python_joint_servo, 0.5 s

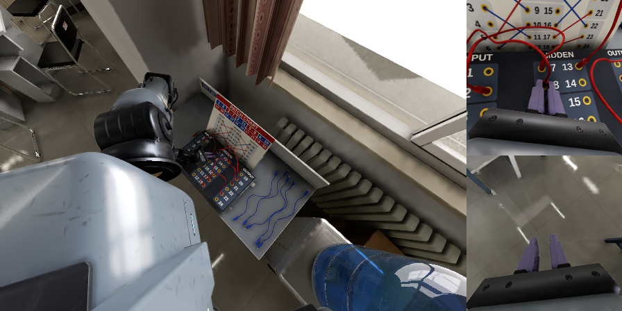R joints -2 3 -116 73 -35 -48 145, -278 34 820, -51 5 -86, -2 100 7, 24. L joints 3 65 -111 100 68 -33 -107, 142 415 872, 63 16 -76, 25 -97 0, 9. Torso joints 638. Base. Head 74 69. Camera 175 54 1746, 10 35 -93, 96 -27 0
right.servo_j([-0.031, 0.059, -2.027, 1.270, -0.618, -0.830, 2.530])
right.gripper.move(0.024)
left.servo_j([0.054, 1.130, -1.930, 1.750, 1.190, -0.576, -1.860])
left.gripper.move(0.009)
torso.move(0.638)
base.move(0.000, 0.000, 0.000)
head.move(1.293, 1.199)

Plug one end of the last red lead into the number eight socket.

right.servo_j([-0.030, 0.065, -2.028, 1.279, -0.619, -0.834, 2.533])
left.servo_j([0.061, 1.109, -1.923, 1.712, 1.122, -0.588, -1.817])
left.gripper.move(0.000)
torso.move(0.637)
